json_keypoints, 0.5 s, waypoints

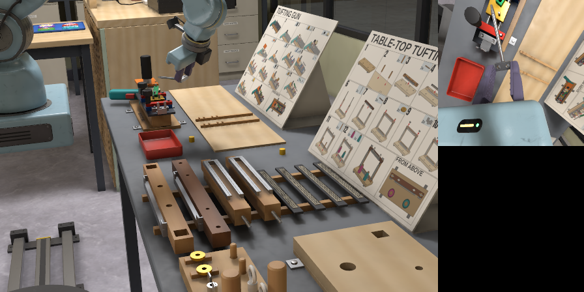R 480 9 905, -15 52 -84, 80 57 21, 27. Base. Camera 177 -1427 1218, 24 91 -33, 96 -27 -4
{"arm": {"points": [499.0, -53.5, 1005.7, 461.8, -4.4, 900.1, 499.1, 22.3, 909.8]}, "base": [0.0, 0.0, 0.000]}

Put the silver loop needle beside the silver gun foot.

{"arm": {"points": [524.2, 20.0, 1004.6, 460.7, 23.0, 901.2, 465.2, 59.6, 906.1]}, "base": [0.0, -0.2, 0.000]}
